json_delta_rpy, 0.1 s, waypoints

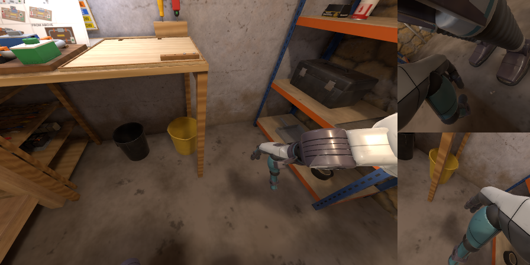R 556 -301 542, -14 0 -99, 99 0 -14, 119, tips 21 -14 152, 30 130 154, 6 130 155. L 254 107 188, 0 -1 -100, 42 91 0, 6, tips 24 -40 133, 27 -77 136, 9 -55 92. Base. Head -8 45. Camera 326 -11 1018, 70 -10 -71, -14 -99 0

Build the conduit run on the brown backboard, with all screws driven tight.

{"right": {"position": {"x": 0.0, "y": 0.0, "z": -0.1}, "rotation": {"roll": 0.1, "pitch": -0.2, "yaw": 0.0}, "thumb": {"thumb_x": -0.1, "thumb_y": 0.1, "thumb_z": 0.0}, "index": {"index_x": 0.0, "index_y": -0.1, "index_z": 0.0}}, "left": {"position": {"x": -15.0, "y": 3.1, "z": -26.3}, "rotation": {"roll": 0.1, "pitch": 0.2, "yaw": 0.4}, "grip": 0.04, "thumb": {"thumb_x": 0.0, "thumb_y": -0.4, "thumb_z": 0.8}, "index": {"index_x": 0.0, "index_y": 0.8, "index_z": 0.0}, "middle": {"middle_x": 0.0, "middle_y": 0.0, "middle_z": 0.1}}, "base": {"forward": 0.1, "left": 0.0, "turn_left": 0.0}}
